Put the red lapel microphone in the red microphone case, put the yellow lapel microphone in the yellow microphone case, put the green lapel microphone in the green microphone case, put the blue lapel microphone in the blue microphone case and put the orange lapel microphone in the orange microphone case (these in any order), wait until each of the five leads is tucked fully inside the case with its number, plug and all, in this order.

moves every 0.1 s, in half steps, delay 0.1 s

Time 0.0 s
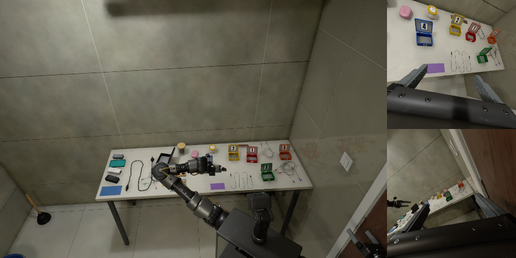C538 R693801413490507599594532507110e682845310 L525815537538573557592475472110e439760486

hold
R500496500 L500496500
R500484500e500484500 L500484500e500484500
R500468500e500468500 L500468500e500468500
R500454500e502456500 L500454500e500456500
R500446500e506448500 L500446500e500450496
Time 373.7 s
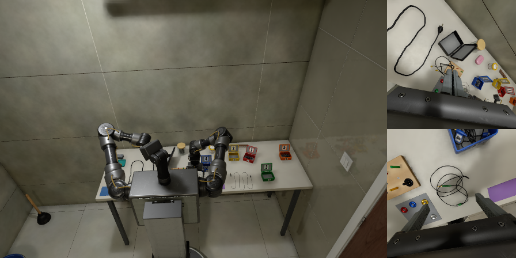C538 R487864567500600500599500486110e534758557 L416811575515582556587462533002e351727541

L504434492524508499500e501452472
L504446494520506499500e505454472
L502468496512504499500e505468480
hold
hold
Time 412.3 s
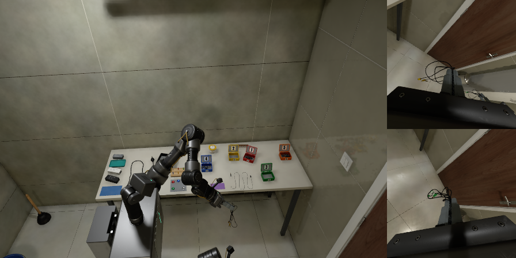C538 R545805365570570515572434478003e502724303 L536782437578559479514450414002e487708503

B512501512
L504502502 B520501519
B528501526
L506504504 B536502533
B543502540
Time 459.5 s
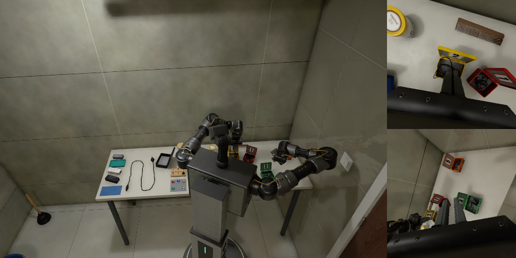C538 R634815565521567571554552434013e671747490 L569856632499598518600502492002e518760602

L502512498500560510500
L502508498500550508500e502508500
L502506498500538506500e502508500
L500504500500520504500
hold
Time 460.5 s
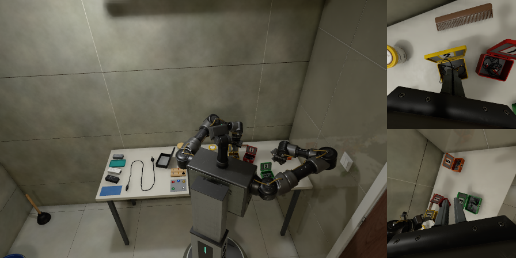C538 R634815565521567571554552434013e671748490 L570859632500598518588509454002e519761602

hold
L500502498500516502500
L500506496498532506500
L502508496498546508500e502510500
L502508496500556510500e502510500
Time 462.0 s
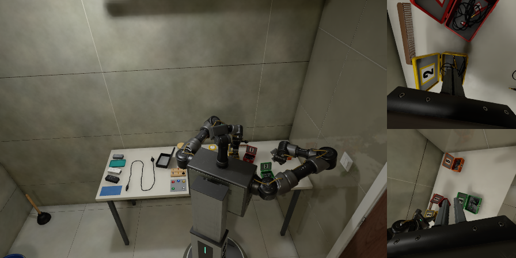C538 R634815565521567571554552434013e672747490 L570866629500599517473517405002e520766601

L500512498500562510500e500510500
R500498500 L500510498500560510500e500508500
L500510498498550508500e500508502
L500508498498536506500e500510498
L500502500500518504500e500508500
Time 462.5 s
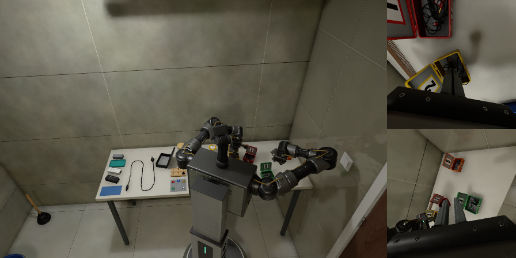C538 R635815565521567571554552434013e672747490 L571868628500599517431512428002e520768601

L498502498500506502500
hold
hold
hold
hold
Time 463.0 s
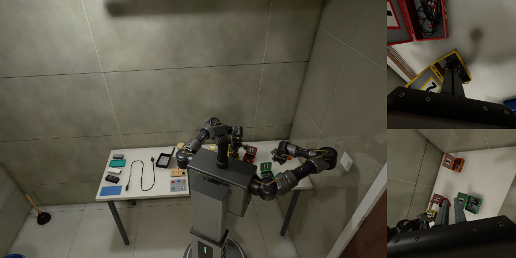C538 R634815565521567571554552434013e671748490 L570869628500599517429512430002e520768601

hold
hold
hold
hold
hold
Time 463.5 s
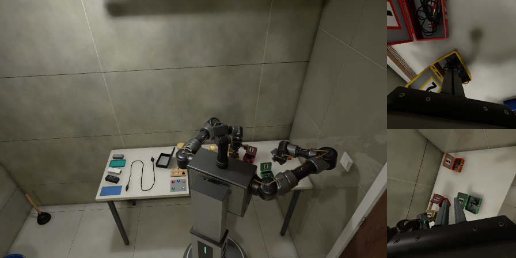C538 R634815565521567571554552434013e671748490 L570869628500599517430512430002e520768601

hold
hold
hold
L500500500500504500500
L502504502500518502500
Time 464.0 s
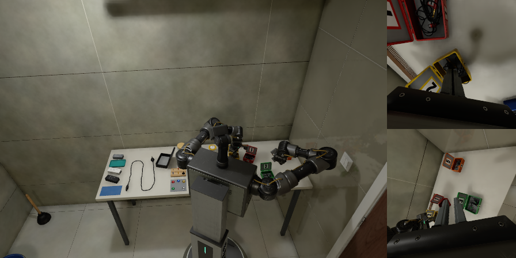C538 R634815565521567571554552434013e671748490 L570869628500599517429512431002e520768601

L506508502502534506500
L508514504502550510500
L506516504501560512500
L502520504501566512500
L498522502500566510500
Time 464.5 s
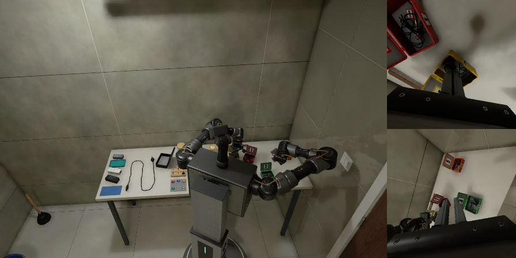C538 R635815565521567571554552434013e671748490 L572872629500598518405505469002e524769599

L494520502500556508500
L494516500498540508500
L496508500500522504500
L498504500500508502500
L500500500
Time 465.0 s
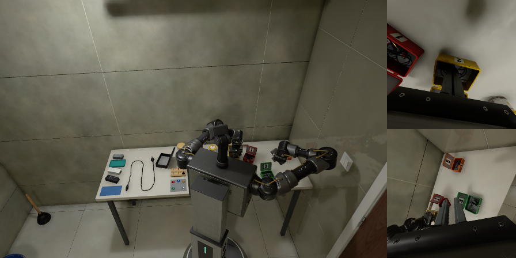C538 R635815565521567571554552434013e671748490 L571876629500598518400500500002e525769598

hold
hold
hold
hold
L500500500500490498490
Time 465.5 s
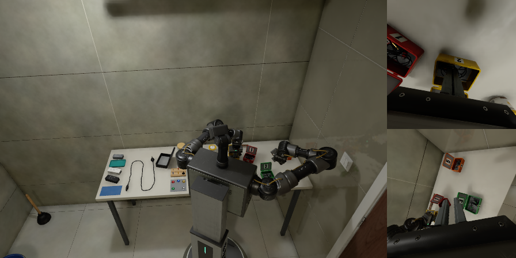C538 R635815565521567571554552434013e671748490 L571876629500598518400500500002e525769598

L498500500500478496500
L498500498500470494500
L498500500500466494500
L498500500500468494500
L498500500500476496514
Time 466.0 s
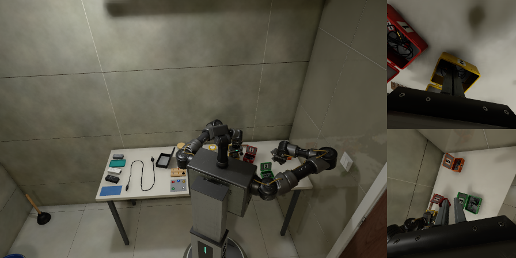C538 R634815565521567571554552434013e671748490 L571876629500599517403504475001e524771599

L500500498500486498500
hold
L500500500
hold
hold
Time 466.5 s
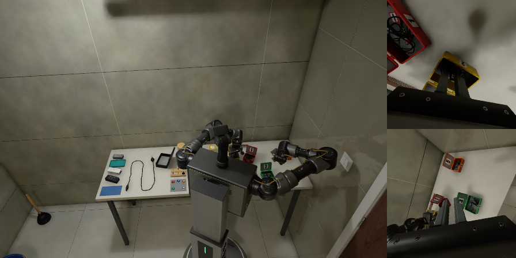C538 R635815565521567571554552434013e671748490 L571876629500599517405505469015e523771599

hold
hold
hold
hold
hold
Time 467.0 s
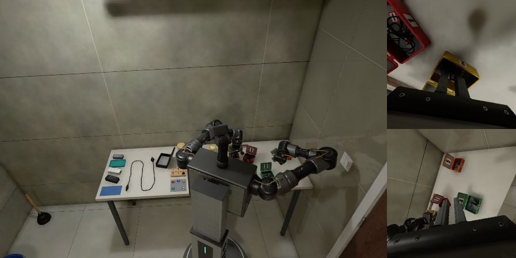C538 R635815565521567571554552434013e671748490 L570876629500599517405505469015e523771599

hold
hold
hold
hold
hold
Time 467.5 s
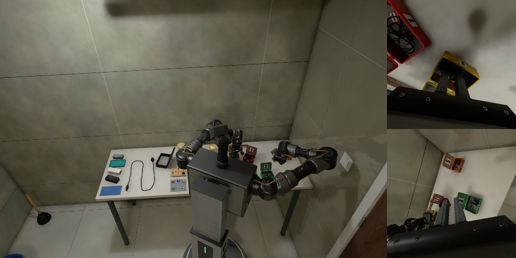C538 R635815565521567571554552434013e671748490 L570876629500599517405505469015e523771599

hold
hold
hold
hold
hold
